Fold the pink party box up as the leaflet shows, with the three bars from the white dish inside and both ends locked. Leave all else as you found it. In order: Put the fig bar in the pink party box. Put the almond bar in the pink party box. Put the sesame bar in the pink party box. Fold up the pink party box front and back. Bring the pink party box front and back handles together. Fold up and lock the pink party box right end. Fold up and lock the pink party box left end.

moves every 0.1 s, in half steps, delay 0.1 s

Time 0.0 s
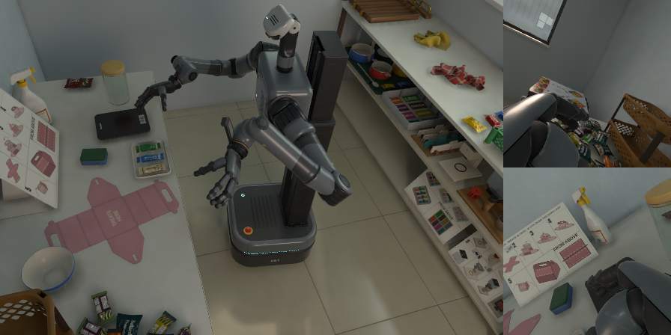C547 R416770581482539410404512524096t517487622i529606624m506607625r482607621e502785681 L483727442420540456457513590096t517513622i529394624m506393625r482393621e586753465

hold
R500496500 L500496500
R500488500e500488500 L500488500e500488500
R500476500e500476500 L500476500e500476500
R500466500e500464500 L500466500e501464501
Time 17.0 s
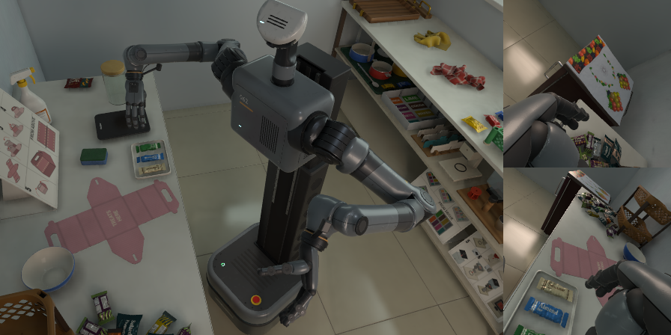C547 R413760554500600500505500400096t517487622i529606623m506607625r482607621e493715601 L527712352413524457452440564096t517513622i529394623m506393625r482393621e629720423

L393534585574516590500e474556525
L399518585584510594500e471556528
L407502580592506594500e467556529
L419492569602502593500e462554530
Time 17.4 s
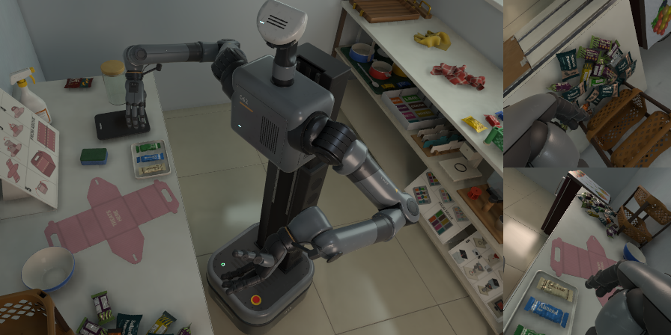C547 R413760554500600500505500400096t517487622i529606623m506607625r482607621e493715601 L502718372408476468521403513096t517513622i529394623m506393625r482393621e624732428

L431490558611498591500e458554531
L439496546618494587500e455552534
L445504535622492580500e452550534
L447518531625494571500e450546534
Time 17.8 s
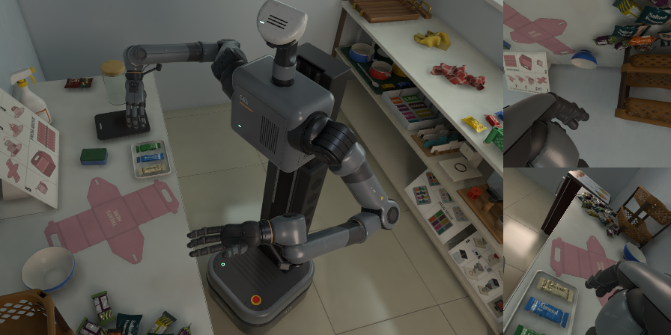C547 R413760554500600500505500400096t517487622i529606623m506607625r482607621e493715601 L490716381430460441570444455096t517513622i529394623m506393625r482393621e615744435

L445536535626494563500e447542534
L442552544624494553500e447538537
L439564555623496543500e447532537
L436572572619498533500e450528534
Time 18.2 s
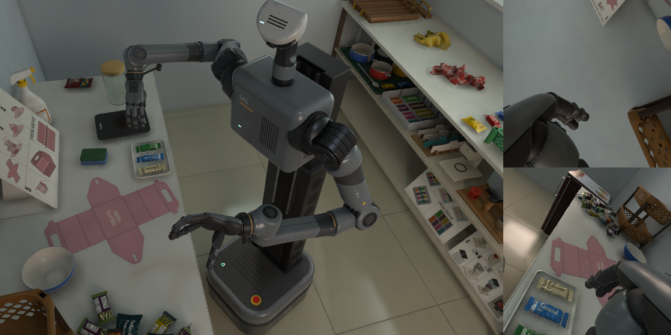C547 R413760554500600500505500400096t517487622i529606623m506607625r482607621e493715601 L477727389445509417578542454096t517513622i529394623m506393625r482393621e604753442

L435576592614500524500e454522530
L438574609609502516500e457518527
L442564619596506508500e460514524
L449556626588508502500e463512522
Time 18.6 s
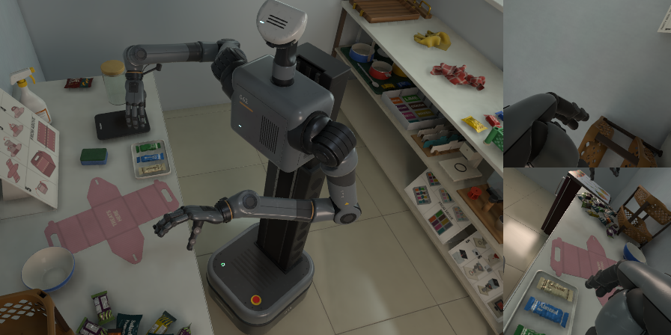C547 R413760555500600500505500400096t517487622i529606623m506607625r482607621e493715601 L465742407440555442568573499096t517513622i529394623m506393625r482393621e593758450

L458546628576508496500e466510519
L468536626567508492500e468508516
L476526617558510492500e471506513
L483518601547510491500e477504511
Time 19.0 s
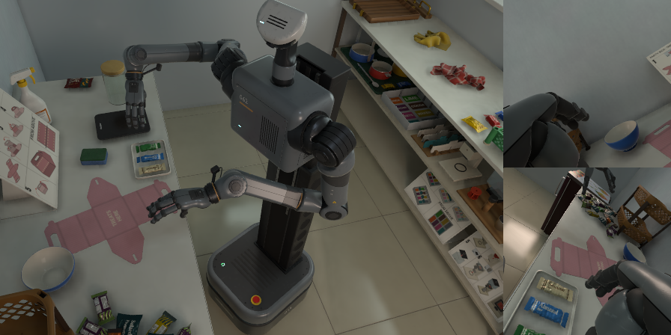C547 R413760555500600500505500400096t517487622i529606623m506607625r482607621e493715601 L454754439440579490571559539096t517513622i529394623m506393625r482393621e585760455

L491512583536508491500e481502509
L494508564526506492500e486502505
L496504542517504495500e491500503
L499500520e496500501
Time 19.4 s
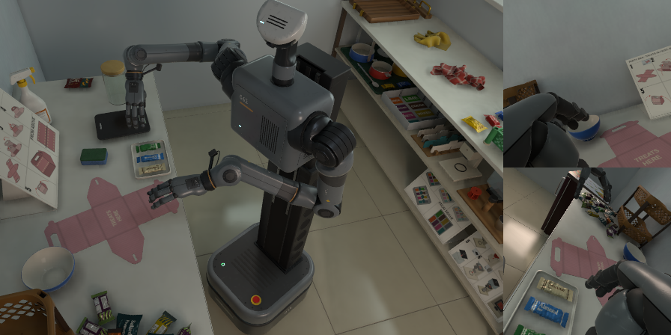C547 R413760555500600500505500400096t517487622i529606623m506607625r482607621e493715601 L452757455444582512576545548096t517513622i529394623m506393625r482393621e581761457

hold
L501500499
hold
L500500500
hold
Lm500512501r501506501
Lm500543489r503532498
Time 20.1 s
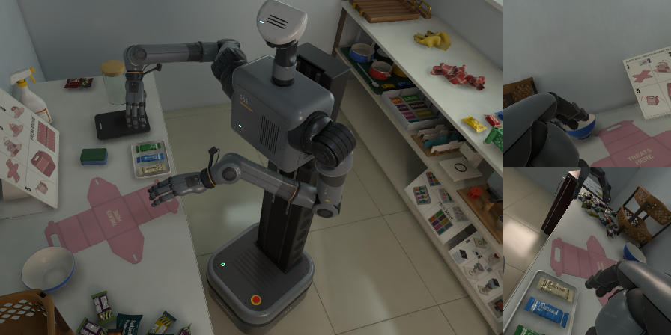C547 R413760555500600500505500400096t517487622i529606623m506607625r482607621e493715601 L452757458445582515576543549096t517513622i529394623m506393625r482393621e581761458

Li500501500m500559465r505561475
Lm500547455r504559450
Lm500523464r502535452
hold
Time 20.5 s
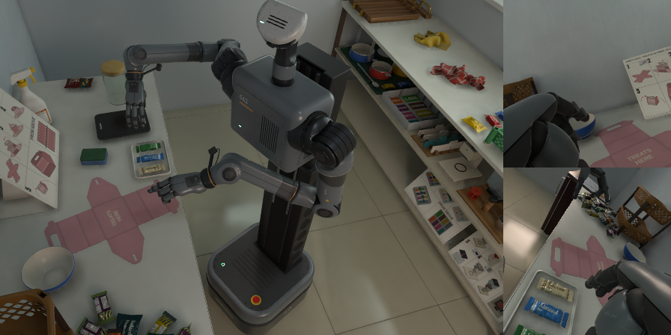C547 R413760555500600500505500400096t517487622i529606623m506607625r482607621e493715601 L452757458445582515576543549073t517513622i529395624m506450595r487451600e581761458

Lm500502493r500501491
Lm500501495r500500495
Rm500499500 Lr500499496
Rm500488501r501494501 Lm500500498
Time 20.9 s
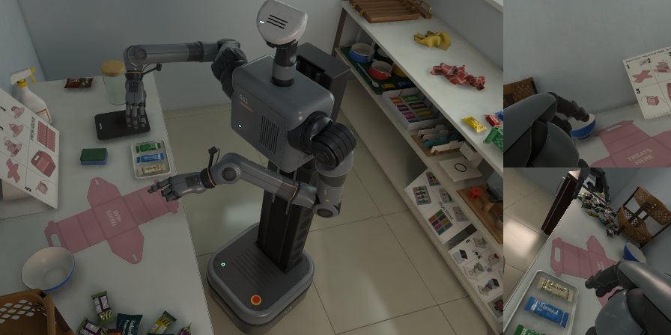C547 R413760555500600500505500400096t517487622i529606623m506607625r482607621e493715601 L452757458445582515576543549071t517513622i529395624m506456577r487461570e581761458

Rm500457489r503467498
Ri500499500m500441465r505439475
Rm500453455r504443454
Rm500477464r502467450
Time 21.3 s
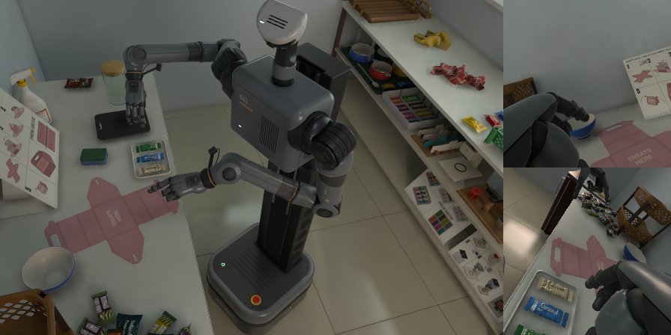C547 R413760555500600500505500400082t517487622i529606624m506567615r485574619e493715601 L452757458445582515576543549071t517513622i529395624m506456575r487459567e581761458

Rr500490471
Rm500498493r500498490
Rm500500495r500500495
R500502500t500505501i499490501 Lt500495501i499510501
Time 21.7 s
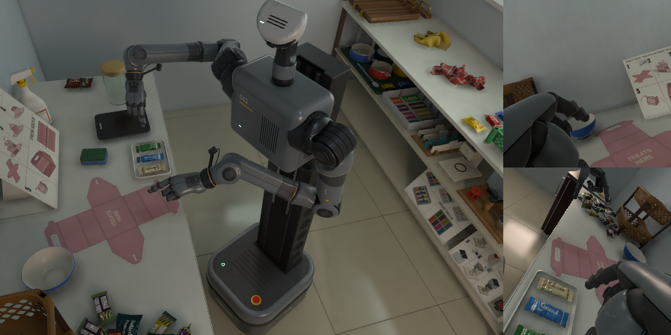C547 R413760555500600500505500400071t517487622i529605624m506544579r487540571e493715601 L452757458445582515576543549071t517513622i529395624m506456575r487459567e581761458

R501508499500498500500t500510502i499485501m500500498 L501504499t500490502i499515501e500502486
R501512499t500511502i499484498 L501506499t500489502i499516498e502502476
R501514499t500512500i499487491 L501506499t500488500i499514491e501502475
R500518497t500511495i499487485 L503506497t500489495i499513485e502500476
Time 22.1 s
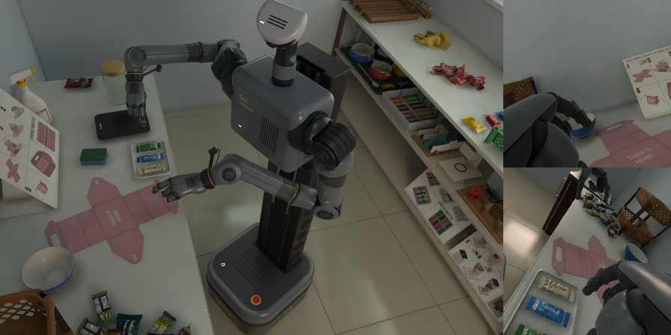C547 R413761554500600500505500400059t517494623i528593625m506544575r487541567e493715601 L452758458445582515576543549058t517506623i528407625m506456575r487459567e581761455

R502524496500498500500t500510491i499489487 L503508497t500490491i499511487e502500476
R503526497t500511485i500497493 L501508499t500489485i499510492e503500480
R503528497500498500500t500511488i500497498 L500510497t500489488i499510498
R503532497500498500500t500502500i500498499r500500499 L502510496t500489492i500505500
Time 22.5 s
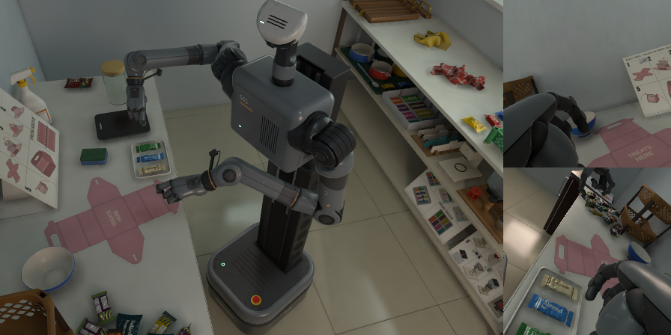C547 R413766554500600500506500400034t517510616i527576609m506544575r487541567e493716601 L453759457445582515576543549033t517490616i527425609m506456575r487459567e581761450

R501536499t500499501i500498500 L504512496t500489497i500505500
R501538499500498500500t500501499 L504512496i500503500
R503538497t500503497i500498500 L503512497t500497500
R501538499t500499498i500499500 L503514497t500499500
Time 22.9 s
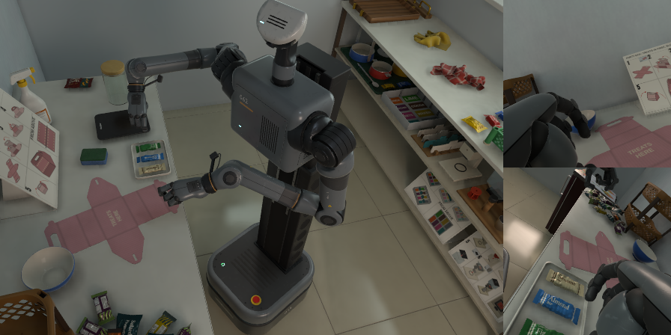C547 R413773554500600500507500400030t517513613i527575609m506544575r487541566e493718600 L453761457445582515576542549019t517479608i526431609m506456575r487459567e583761450

R500536500t500502497i500500499 L504514496t500499500
R500532500t500500499i500499500 L504512496t500500499
R500526500t500500498i500501500 L503512497t500499499i500503499m500500499r500500499
R501524499t500500499i500500501 L503512497t500499500i500501500m500500501r500501500
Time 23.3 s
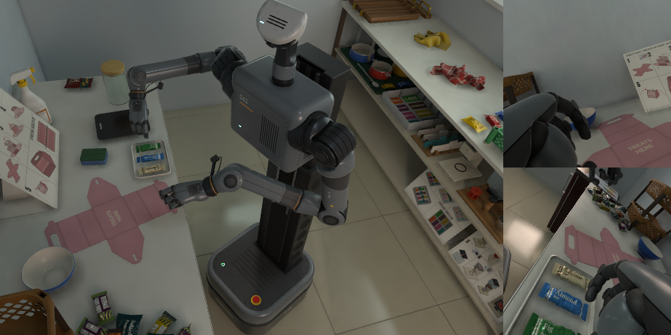C547 R414782553500600500508500400027t517516609i526574609m506544575r487541566e493721599 L454764456445582515576543549015t517476608i526433609m506456575r487459567e585760450

R501522499t500502499i500501500 L502510496t500498500i500501500m500500499
R500518500 L502510496i500498500m500500501
R499514501 L503510497
R500510500 L503508497i500499500r500499500
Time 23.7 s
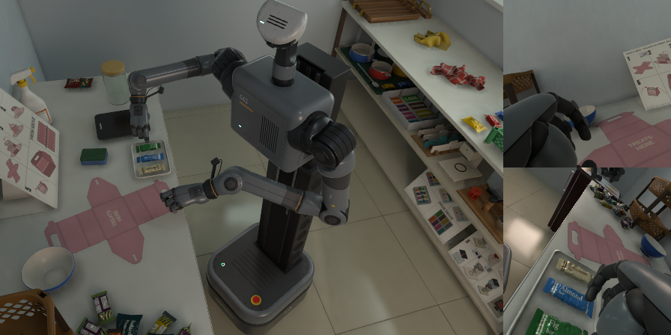C547 R414787553500600500508500400026t517517608i527575609m506544575r487541566e492722598 L454767455445582515576543549013t517475607i526435609m506456574r487460567e586760450

L501506499
L501506499
L501506499
L501504499
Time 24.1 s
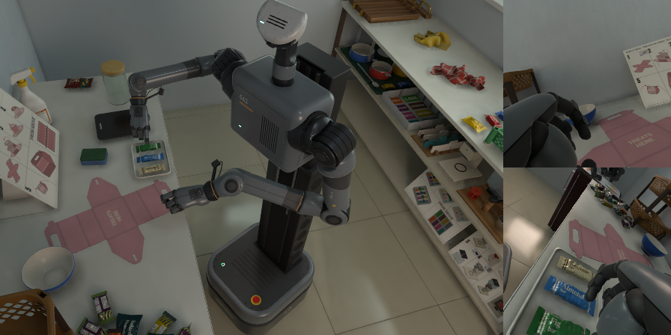C547 R414788553500600500508500400025t517517608i527575609m506544575r487541566e492723598 L455768455445582515576543548013t518474607i526433609m506456575r487459567e587760450

hold
hold
R500514500
R500530497
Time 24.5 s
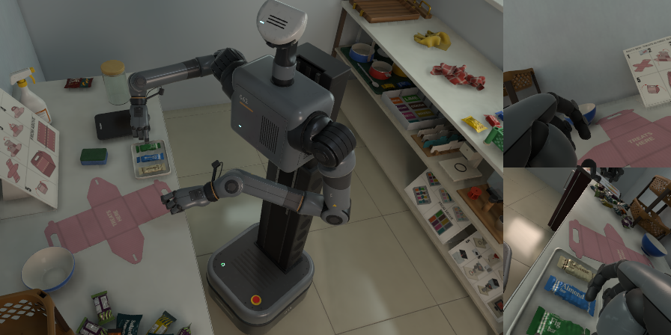C547 R414788553500600500508500400025t517517608i527575609m506544575r487541566e492723598 L455769455445582515576543549013t518474607i526433609m506456575r487459567e587760450

R500544497
R500548497
R499542499
R500532500
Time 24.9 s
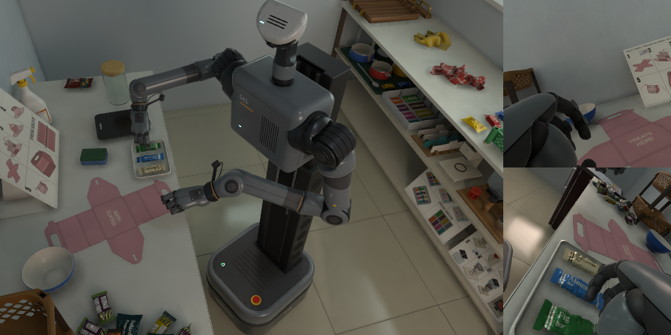C547 R414795553501600500508500400025t517517608i527575609m506544575r487541566e491726596 L455769455445582515576543549013t518474607i526433609m506456575r487459567e587760450

R501526499
R500522500e496502498
R500516500
R500510500
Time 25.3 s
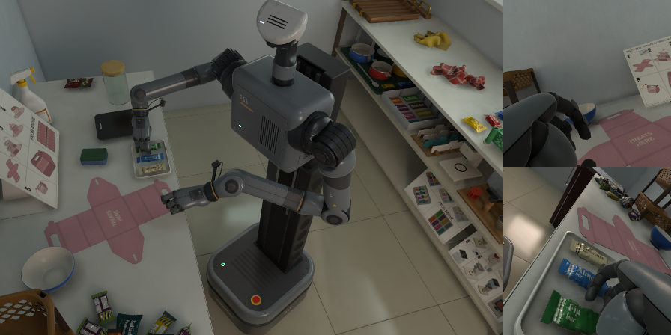C547 R414802553500600500508500400025t517517608i527575609m506544575r487541566e490728595 L455769455445582515576543549013t518474607i526433609m506456575r487459567e587760450

hold
R500508500
L499502501501502499500
hold
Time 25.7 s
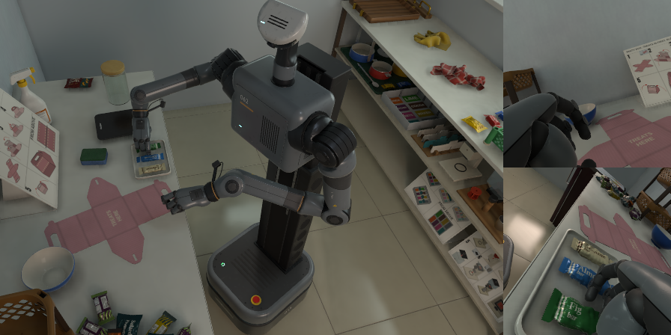C547 R413803553500600501508501400025t517518607i527575609m506544575r487541566e490728595 L455769455445582515576543549013t518474607i526433609m506456575r487459567e587760450

L499500499500500500500
Rt499499501
hold
Rt500502501i500497500
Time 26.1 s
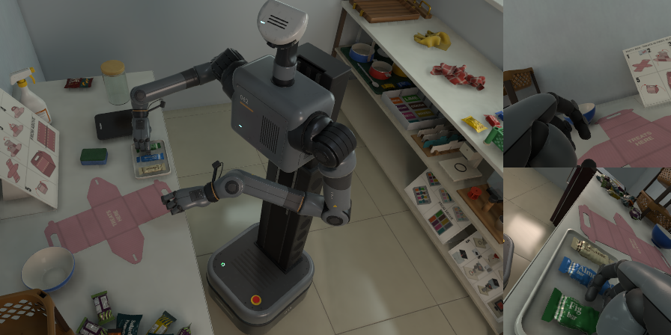C547 R413803553500600501508501400025t517518607i527575609m506544575r487541566e490728595 L455769455445582515577542548013t518474607i526433609m506456575r487459567e587760449

R500506500t500504501i500495500
R501504499
R501506499t500504500i500495500
R501508499t500503500i500496500
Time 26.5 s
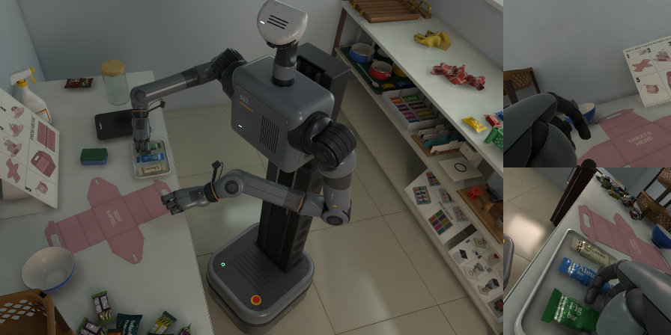C547 R413803553500600501508501400020t517521607i526570609m506544575r487541566e490728595 L455769455445582515577542548013t518474607i526433609m506456575r487459567e587760450

R503510497
Rt500503501
Rt500503501i500498500
Rt500504500
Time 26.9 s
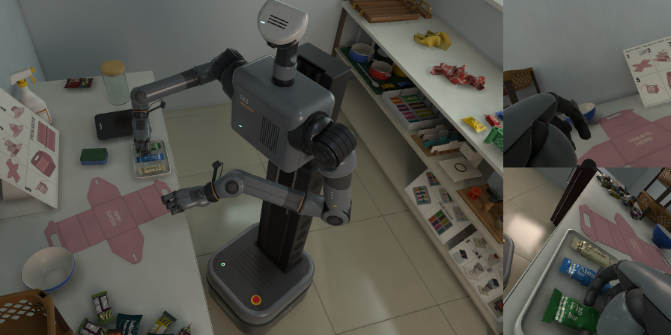C547 R414803552500600501508501400016t517523607i526567609m506544575r487541566e490728594 L455769455445582515577542548013t518474607i526433609m506456575r487459567e587760450

Rt500504500
Rt500501500
Rt501503500i500496499m500500498r500500499
Rt501505499i500494498m500500497r500500497
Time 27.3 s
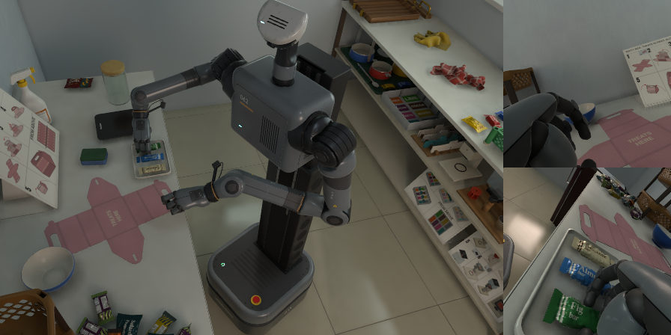C547 R414804552500600501508501400014t517525607i526566609m506544575r487541566e490728594 L455769455445582515577542548013t518474607i526433609m506456575r487459567e587760450

Rt501506499i499494498
Rt501506499i500495498m500500497r500500497
Ri500496499m500500497r500500497
Rm500500497
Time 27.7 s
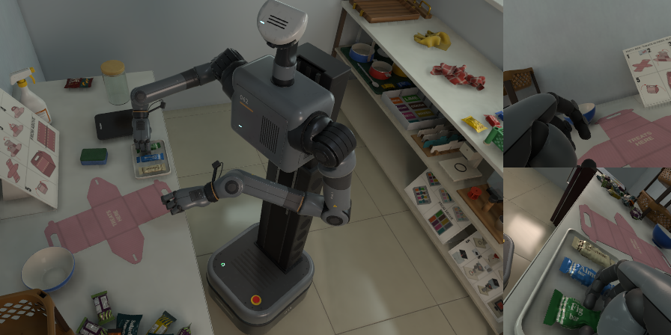C547 R414804552500600501508501400009t517527607i525562608m506544571r487541563e490728594 L455769455445582515577542548013t518474607i526433609m506456575r487459567e587760450

Rt501503500i500498500m500500497r500500497
Rt500502500m500500497
Rt500501500i500499500r500501498
R500494497i500499500m500500501r500501500
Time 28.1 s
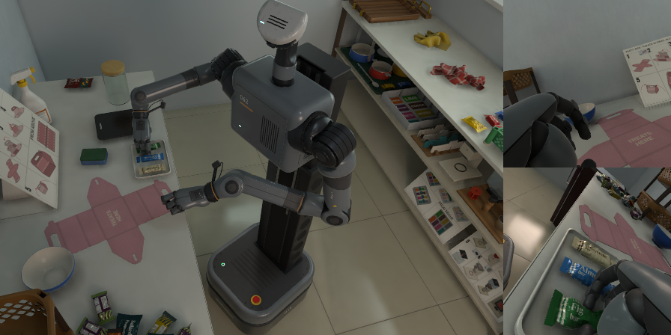C547 R414804552500600501508501400007t517529607i525561608m506544567r487541560e490728594 L455769455445582515577542548013t518474607i526433609m506456575r487459567e587760450

R500482497r500500502
R500466500i500499500m500500503r500499503
R500454500m500500503r500499503
R496440487500506500500m500500503r500500503
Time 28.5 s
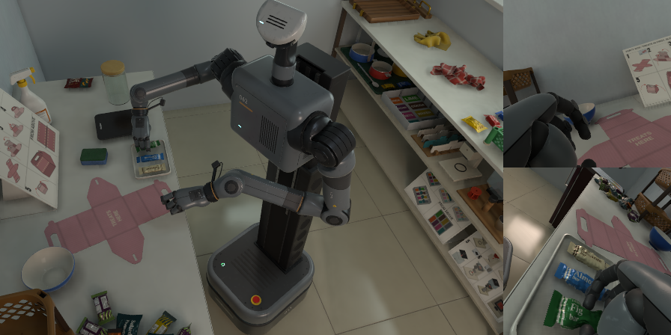C547 R414799552500600500508500400007t517529607i525562609m506544569r487541562e491727595 L455769455445582515577542548013t518474607i526433609m506456575r487459567e587760450

R491430467500514500500r500500502
R485448443500524500500m500500502r500500502 L500500500
R479476423499532501500
R475494413499538501500
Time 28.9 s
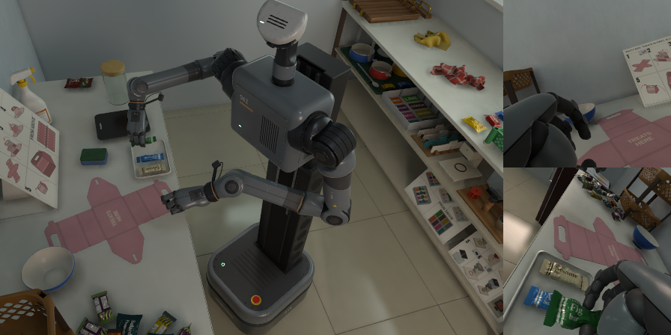C547 R411787543500600501495501400007t517529607i525562609m506544572r487541564e492724597 L455769455445582515577542548013t518474607i526433609m506456575r487459567e587760449

R475500413499538501500
R474502412499538501500
R475502413500538500500m500500501
R476500410500540500500r500500501
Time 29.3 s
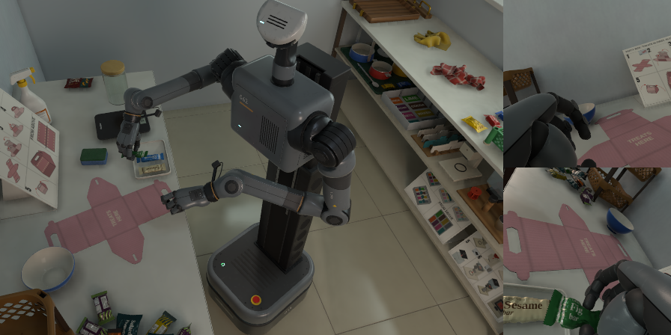C547 R406788525500600500467500406007t517529607i525562609m506544573r487541565e489730593 L455769455445582515577542548013t518474607i526433609m506456575r487459567e587760450

R477500412499540501500
R477500412499538501500
R477502412499538501500
R474502412499538501500
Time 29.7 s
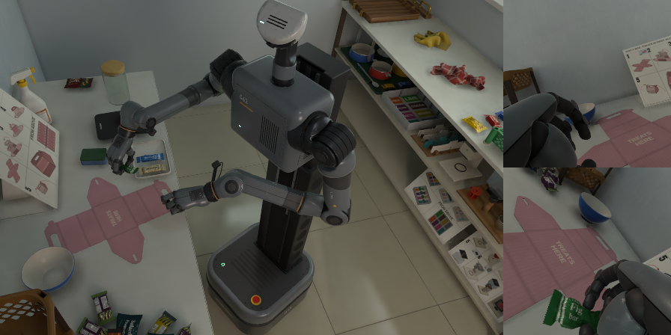C547 R402788508501600500445501417007t517529607i525562609m506544574r487541566e484740584 L455769455445582515577542548013t518474607i526433609m506456575r487459567e587760450

R475500413500538500500
R475500413500540500500
R475502413501540501500
R475502413500538503500
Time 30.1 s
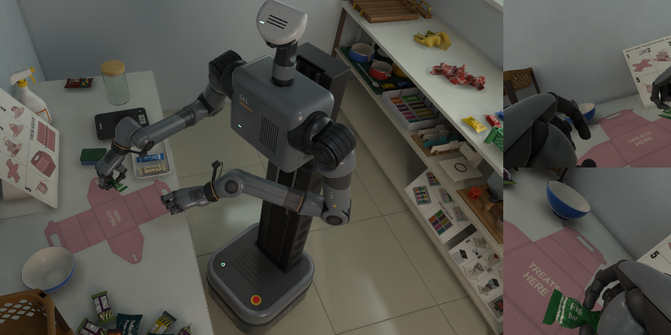C547 R396788490501600500423501436007t517529607i525562609m506544574r487541566e478751567 L455769455445582515577542548013t518474607i526433609m506456575r487459567e587760450

R478504416500536503500
R487512422500530500500
R498520431500524500500
R508530448
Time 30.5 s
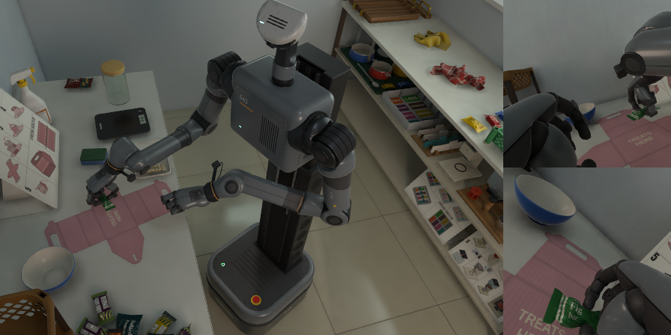C547 R392790469501600500408501460007t517529607i525562609m506544574r487541566e474758547 L455769455445582515577542548013t518474607i526433609m506456575r487459567e587760450

R515532466
R510522485
hold
hold
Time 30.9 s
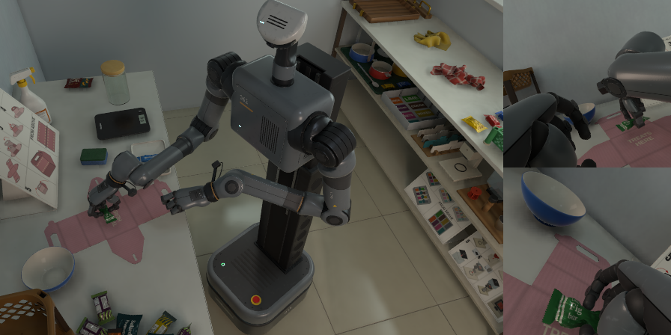C547 R394795463500600500407500463007t517529607i525562609m506544574r487541566e474759541 L455769455445582515577542548013t518474607i526433609m506456575r487459567e587760450

hold
R500514500500502500500
R499528499
R497534497
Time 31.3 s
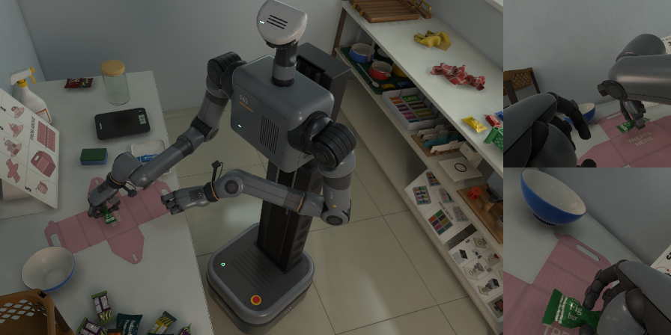C547 R394796463500600500407500464007t517529607i525562609m506544574r487541566e475759540 L455769455445582515577542548013t518474607i526433609m506456575r487459567e587760450

R497530497
R499526499
R500518500t501500500i500499500
R501510501t500498500i500502500
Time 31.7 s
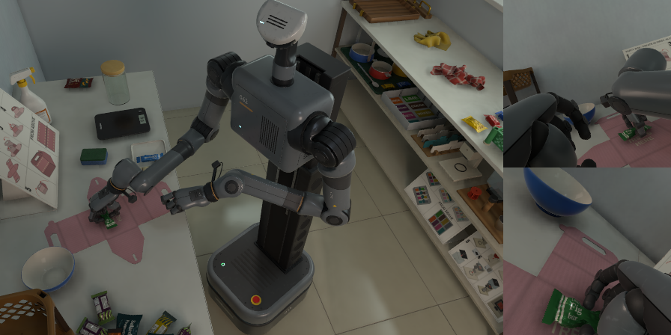C547 R393803463500600500407500464007t517529607i525562609m506544574r487541566e475759540 L455769455445582515577542548013t518474607i526433609m506456575r487459567e587760450

Rt500493501i501507500m500500501r500500501
Rt500491501i501510500
R500500500t500492501i501509499m500500501
Rt500496500i500505500
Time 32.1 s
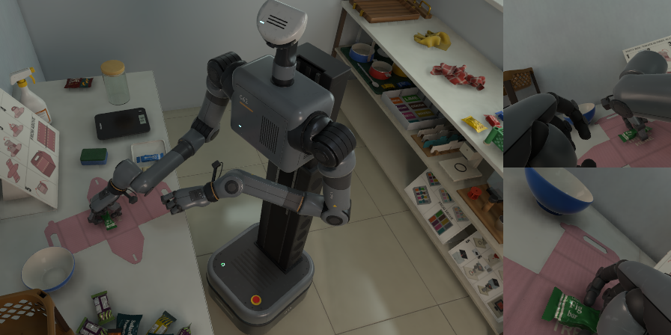C547 R393804463500600500407500464019t517522608i526570609m506544574r487541566e476760540 L455769455445582515577542548013t518474607i526433609m506456575r487459567e587760450

Rt500499499
hold
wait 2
R500480500
R500460500
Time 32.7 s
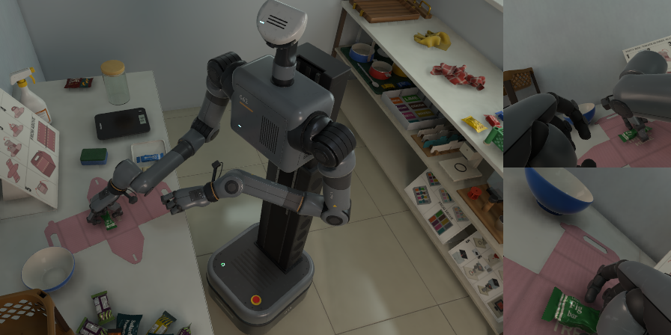C547 R393804463500600500407500464022t517519607i526573609m506544575r487541566e476760540 L455769455445582515577542548013t518474607i526433609m506456575r487459567e587760450

R501446504500498500500
R505442514500494500500
R512452536500484500500
R517470556500476500500t500498500i500502500
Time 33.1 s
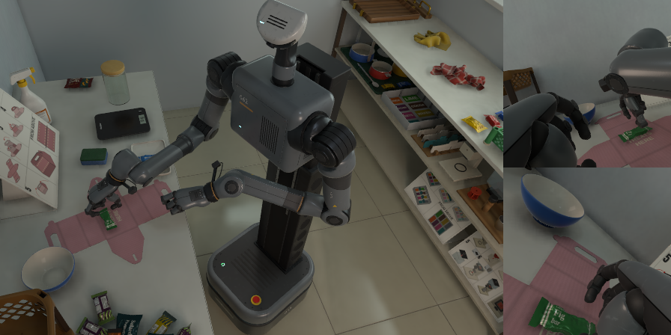C547 R394792465500600500408500461022t517519607i526573609m506544575r487541566e475759541 L455769455445582515577542548013t518474607i526433609m506456575r487459567e587760450

R522484570500468500500
R525492576501464499500
R525494578501464499500
R525494576500464500500
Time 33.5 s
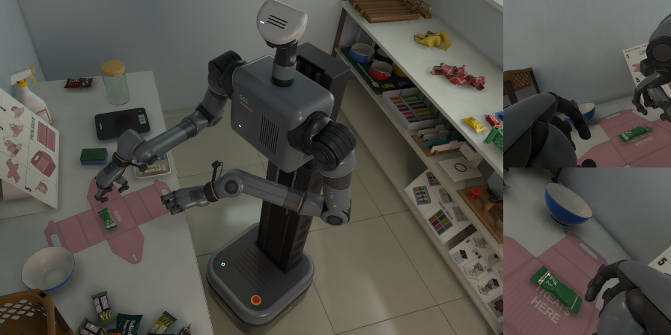C547 R399789480500600500420500440025t517517607i527575609m506544575r487541566e478756557 L455769455445582515577542548013t518474607i526433609m506456575r487459567e587760450

R525494576499462499500
R526496577500462497500
R526496577501464499500
R525496576500464500500
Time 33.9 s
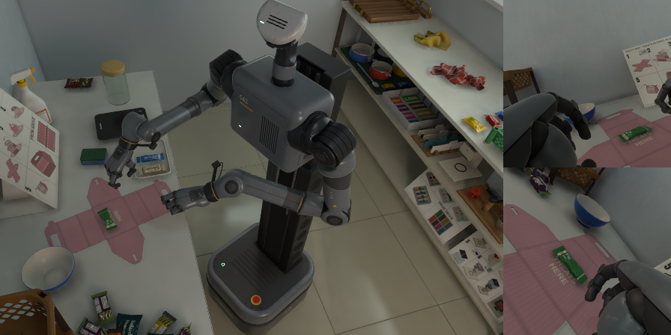C547 R404788497500600500440500420025t517517607i527575609m506544575r487541566e482746576 L455769455445582515577542548013t518474607i526433609m506456575r487459567e587760449

R525494576500464500500
R526494577501464499500
R526496577500464497500
R525496576500464497500
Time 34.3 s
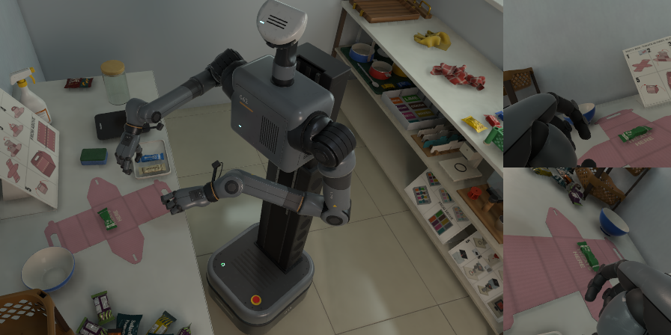C547 R410787513499600500463500407025t517517607i527575609m506544575r487541566e485732591 L455769455445582515577542548013t518474607i526433609m506456575r487459567e587760450

R523496577501462499500e519458529
R525496576500462500500
R525496573499466499500
R524498569500468497500
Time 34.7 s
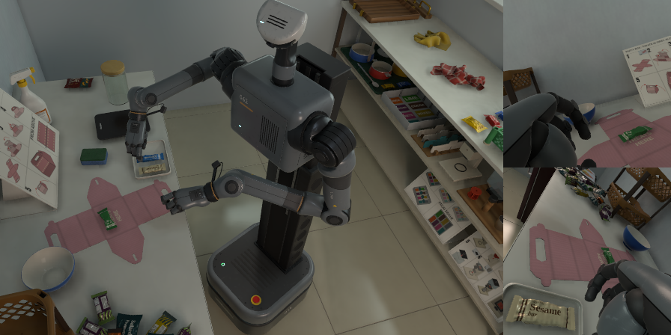C547 R415786529499600500490500401025t517517607i527575609m506544575r487541566e490723597 L455769455445582515577542548013t518474607i526433609m506456575r487459567e587760450

R517510550501476499500
R509520530501486499500
R504516513501494499500
hold
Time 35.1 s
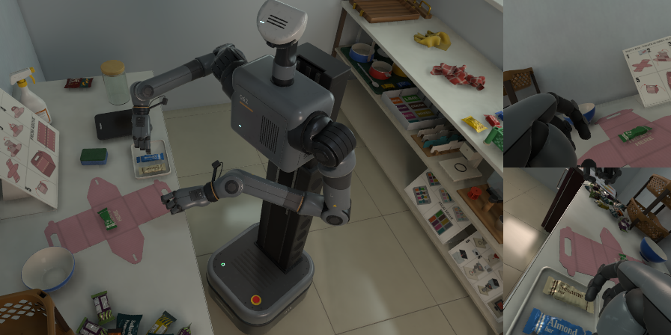C547 R418788539500600500505500400025t517517607i527575609m506544575r487541566e492720599 L455769455445582515577542548013t518474607i526433609m506456575r487459567e587760450

hold
hold
R500514500500498500500
R501530499
R503544500500498500500
